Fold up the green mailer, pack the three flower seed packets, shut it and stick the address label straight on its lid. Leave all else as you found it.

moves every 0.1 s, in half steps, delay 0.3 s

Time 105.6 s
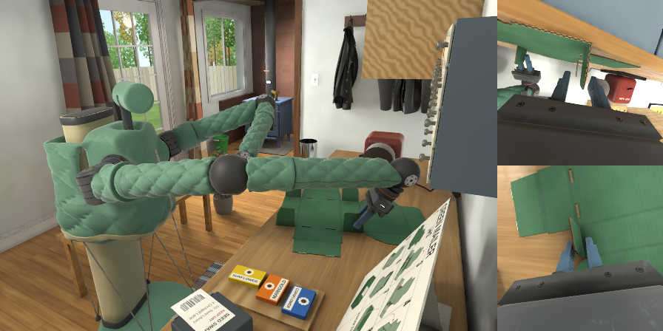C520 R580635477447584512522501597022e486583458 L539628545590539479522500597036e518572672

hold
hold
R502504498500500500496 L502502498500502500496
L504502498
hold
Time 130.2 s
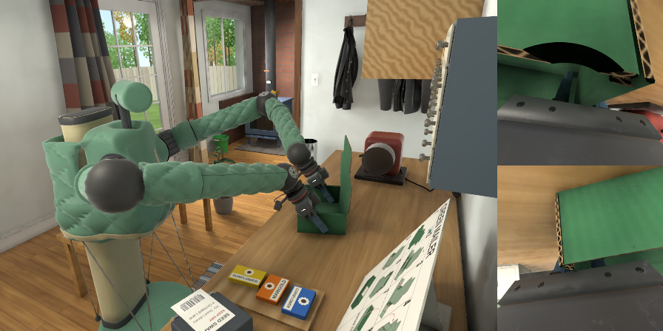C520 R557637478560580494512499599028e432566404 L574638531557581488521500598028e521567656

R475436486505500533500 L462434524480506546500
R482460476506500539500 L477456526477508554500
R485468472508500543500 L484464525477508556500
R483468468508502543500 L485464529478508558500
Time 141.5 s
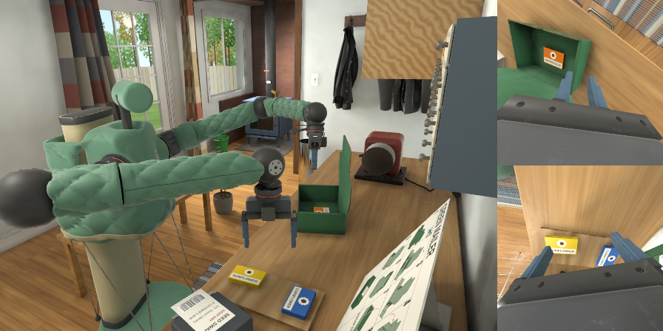C520 R507622430500599488599498486110e396565389 L559612543493591459515542589028e517575680

hold
R502504498500500500500
hold
R500508496
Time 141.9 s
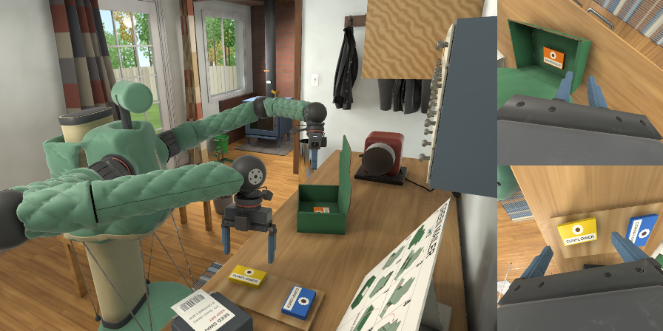C520 R496625424497599486593497462110e384573384 L559612543493591459515542589028e517576680

R494532495500502500500
R489558493500504500493
R491570491
R497560490500500500487
R499544494
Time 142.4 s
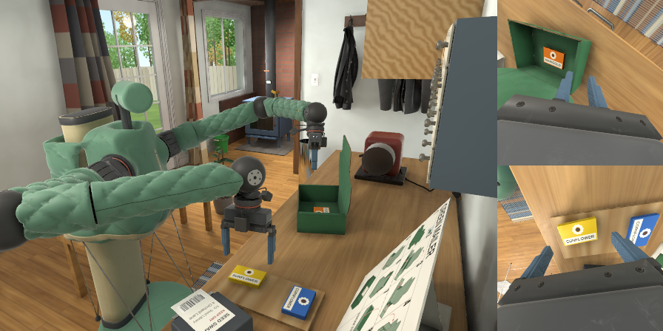C520 R496626424497599486592497462110e383574384 L559612543493591459515542589028e517576680

R500528496
R500514498
hold
R500506498500500500475
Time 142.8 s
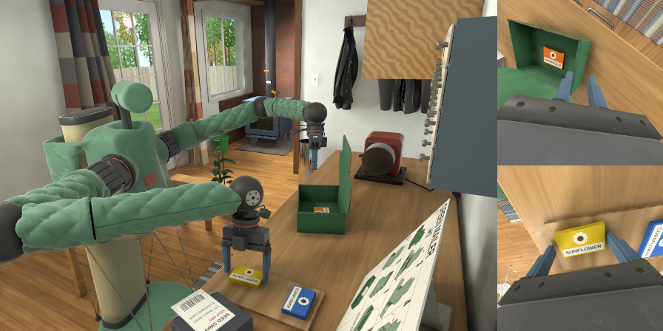C520 R494638423497599485592497461097e382579383 L559612543493591459515542589028e517576680

hold
hold
hold
hold
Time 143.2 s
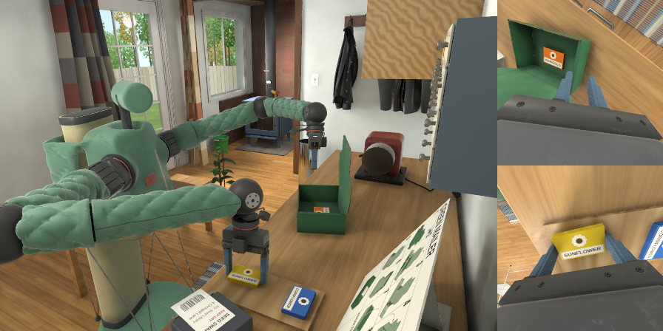C520 R494639423497599485592497461084e382579383 L559612543493591459515542589028e517576680

hold
R498480498
R496450500500498500500
R500414504502486500500
R511396511504470502500
R550416527506450503500e533454515
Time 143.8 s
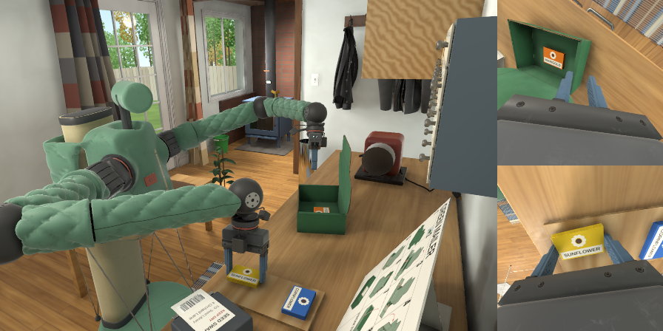C520 R494638423497599485592497461083e381579383 L559612543493591459515542589028e517576680

R590456543506436501500e570448525
R617484553504428500500e591452531
R620498552504428498500e595468533
R624500552504426498500e597474535
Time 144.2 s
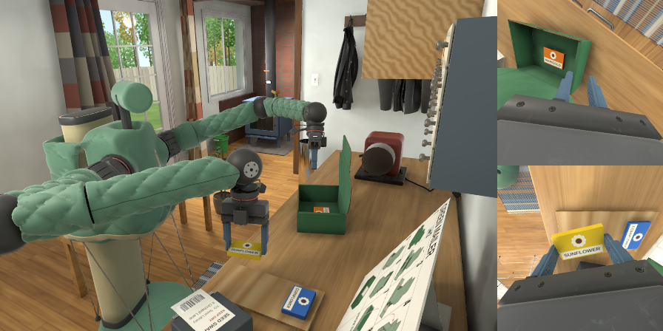C520 R497619426499599488598498480083e384574384 L559612543493591459515542589028e517575680

R619500554504428498500e595480537
R619500558502428496500e595484541
R615502563500428496500e590490543
R595502579499428494500e580494542
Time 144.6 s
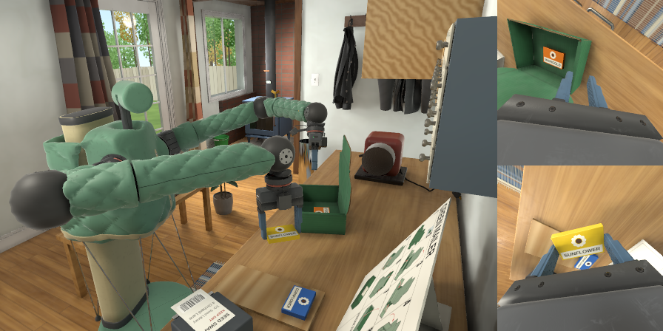C520 R521616437504600492595499532083e405566392 L559612543493591459515542590028e517575680

R573504601499426494500e570492541
R545504615499428494500e557492536
R528504623498430496500e553492535
R522504627496444496500e553490539
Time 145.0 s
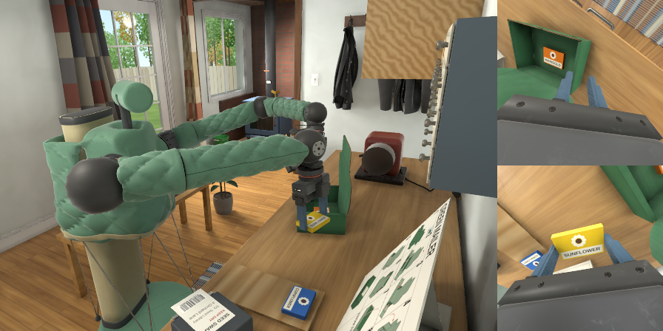C520 R544615451509599496566497575083e426563401 L559612543493591459515542589028e517575680

R522506627498460496500e556484547
R524514629500478498500
R525522621
R521524594500498500500
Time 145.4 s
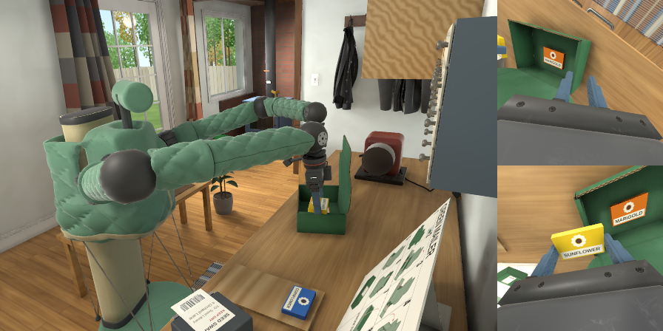C520 R551615477514599499524497597083e439562410 L559612543493591459515542589028e517575680

R516520566e535488537
R509514531
hold
hold
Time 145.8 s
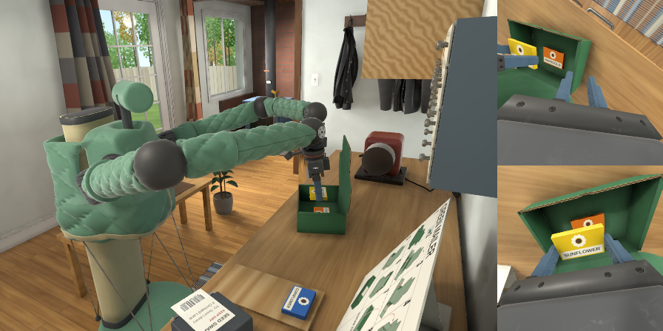C520 R556618502515599500514498599083e452561421 L559612543493591459515542589028e517575680

hold
R506538497
R511570495
R513590495
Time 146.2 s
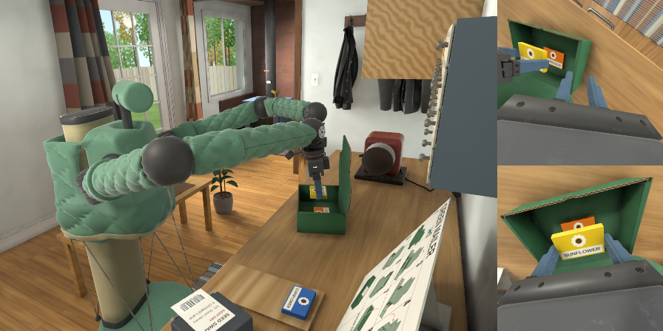C520 R556619506515599500514498599083e454560423 L559612543493591459515542589028e517575680

R513578495e510524499
R508556497e506508503
R506532499500500500516e502500502
R502514498
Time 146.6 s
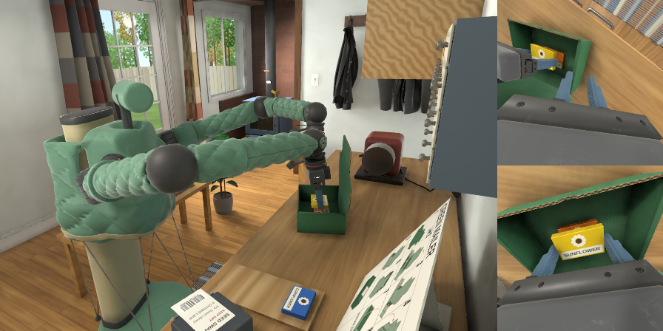C520 R558630506515599500514498599083e457566423 L559612543493591459515542589028e517575680

hold
hold
hold
hold
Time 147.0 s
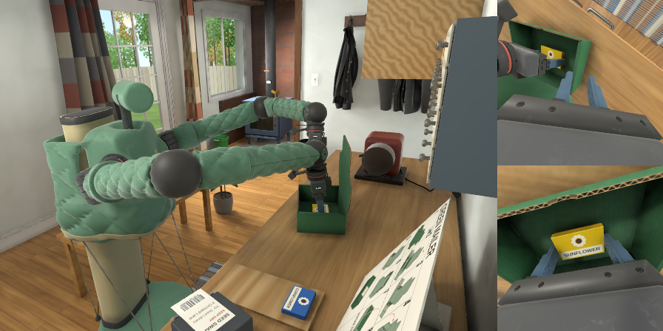C520 R559637505515599500514498599088e458568423 L559612543493591459515542589028e517575680

hold
R498474500
R494444497
R487408487
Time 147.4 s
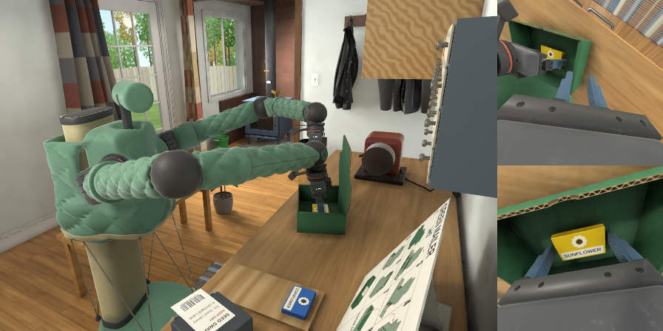C520 R559638505515599500514498599099e458568423 L559612543493591459515542589028e517575680

R481398466e459454484
R477420423e441468462
R477462385500500500504e429492443
R479492361502506500500e424510435
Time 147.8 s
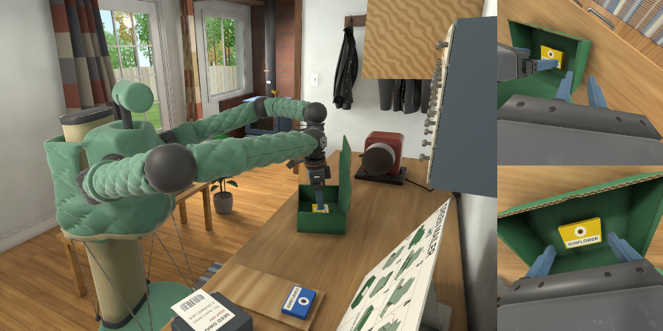C520 R557624504515599500514498599099e455564423 L559612543493591459515542589028e517575680

R479500359502510502506e425512439
R479502361500512502500e429514445
R477502363498512500500e429514449
R471506361498512500500e423518448
